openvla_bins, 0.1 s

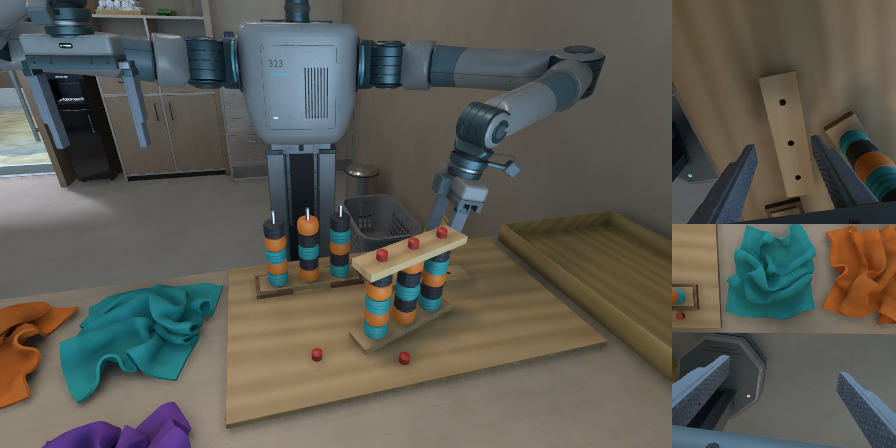R -415 -150 635, -1 87 49, -99 4 -10, 128. L 209 49 751, -20 87 46, 10 48 -87, 65. Base. Camera 495, 2 -87 -48

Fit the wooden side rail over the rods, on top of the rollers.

128 128 128 128 128 128 255 129 130 128 128 128 128 129 128 128 128
